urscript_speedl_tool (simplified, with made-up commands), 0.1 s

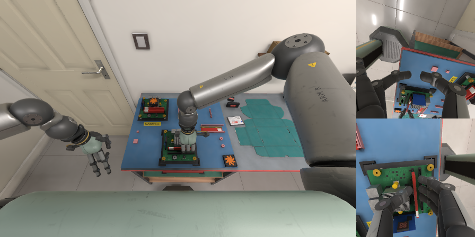R 52 595 248, 7 99 -10, 0 -10 -100, 12, tips 0 -16 145, 23 14 147, 0 14 147, -23 14 147. L -331 555 207, 17 98 3, -17 0 98, 16, tips 0 18 129, 23 -103 129, 0 -16 131, -23 -101 130. Base. Head 0 54. Camera 691, 0 81 58, 100 0 0

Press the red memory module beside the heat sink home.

right: speedl(in_tool([0.000, 0.000, 0.000, 0.00, 0.00, 0.00]), a=5)
right: rq_move(230)
right: set_thumb([0.000, 0.000, 0.000])
right: set_index([0.000, 0.000, 0.000])
right: set_middle([0.000, 0.000, 0.000])
right: set_ring([0.000, 0.000, 0.000])
left: speedl(in_tool([0.000, 0.000, 0.000, 0.00, 0.00, 0.00]), a=5)
left: rq_move(223)
left: set_thumb([0.000, 0.000, 0.000])
left: set_index([0.000, 0.000, 0.000])
left: set_middle([0.000, 0.000, 0.000])
left: set_ring([0.000, 0.000, 0.000])
set_base([0.000, 0.000, 0.00])
set_head([0.00, 0.00])
